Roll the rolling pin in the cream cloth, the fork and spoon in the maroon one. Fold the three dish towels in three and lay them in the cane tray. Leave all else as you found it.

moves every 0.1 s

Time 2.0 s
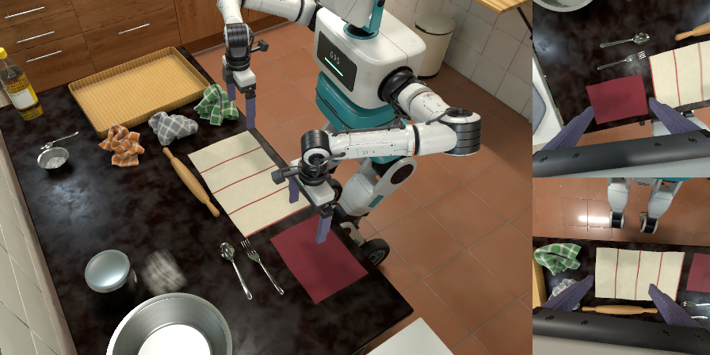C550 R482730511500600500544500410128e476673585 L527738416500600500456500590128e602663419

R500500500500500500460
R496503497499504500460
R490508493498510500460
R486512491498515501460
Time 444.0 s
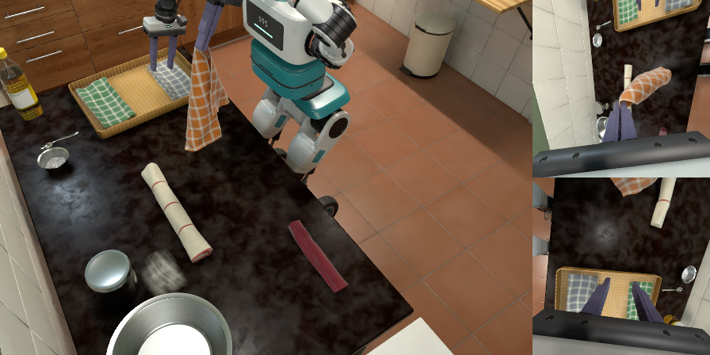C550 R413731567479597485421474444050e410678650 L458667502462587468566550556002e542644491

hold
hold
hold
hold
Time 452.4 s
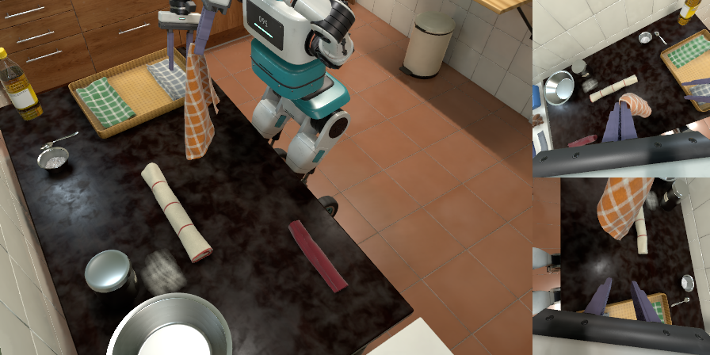C550 R431722554491591459407477470044e410678650 L457669501468591475468514594002e540642493

R509496494495503497500 L499501500506486503500
R509496494495503497500 L500501500506486504500
R509496494496503497500 L499501499506485504500e502498503
R509496494496503497500 L499501499506485503500
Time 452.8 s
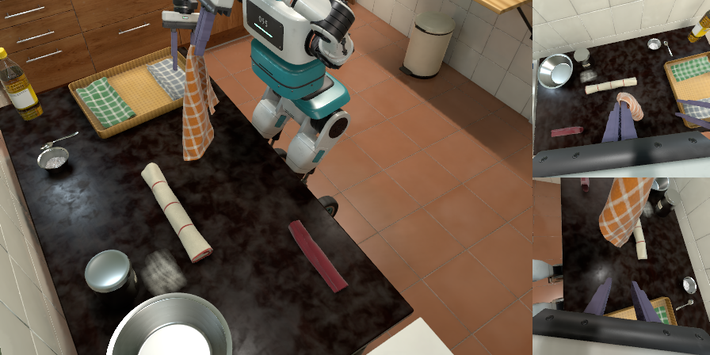C550 R435720551493588453405479476044e410679650 L456670500468592477447503585002e541642493

R509496494495503497500 L499501500506485503500
R508496494495503497500e501497501 L499501500506485503500
R509496493496503497500 L499501499506485502500
R509496493496503497500 L499501499506485502500
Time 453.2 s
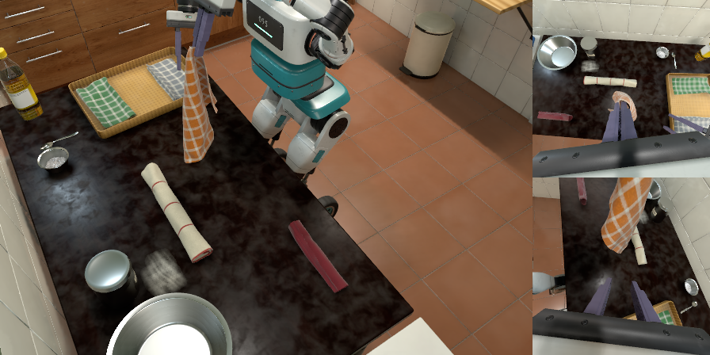C550 R439719548494585447403482482044e410678649 L456670500470593478429494570002e540641494

R509496494496502497500 L499502500506485503500
R509496494495502498500 L499502500506485503500
R510496494495503498500 L500501499506485503500
R510496494496503497500 L499501499506485502500e501497504
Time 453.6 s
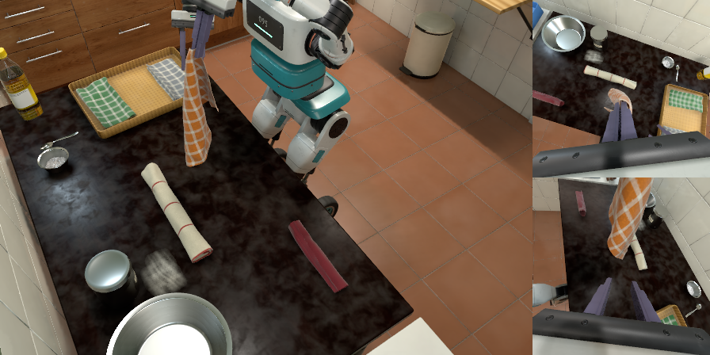C550 R443717546495581442402485487044e410678649 L456671500471594480415485551002e540641494

R509495493496503497500 L499501499506485502500
R509496494495503497500 L499500500505485503500
R509496494495503497500 L499500500505485503500
R509496494496503497500 L500501500505485502500
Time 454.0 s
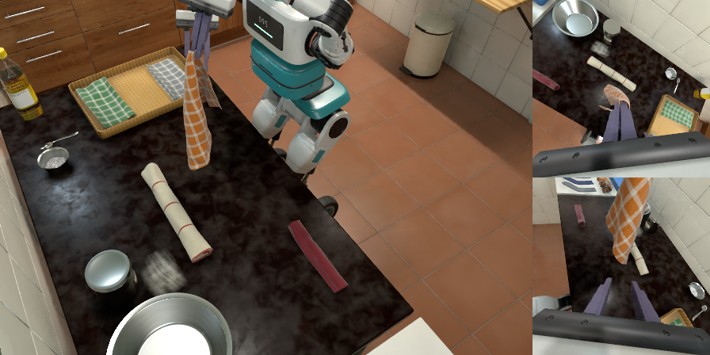C550 R447715543495578437401488492044e410678647 L455671500472594481408479532002e540640496

R509496494496502497500 L500502499505485502500
R509496494495502497500 L499501499505484502500
R509496494495503497500 L499501500506484502500
R509496494496503497500 L499501500505485502500
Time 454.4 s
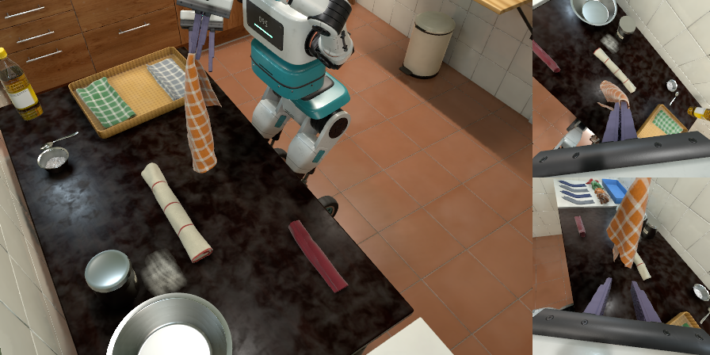C550 R451713540496573432400493498044e410678646 L455672500474595483403474504002e539640496

R509496493496503497500 L499501499505485502500e499497504
R509496493495503498500 L499501499505485502500
R509495494495503498500 L499501500505484502500
R509496494496503497500 L499501500505484502500
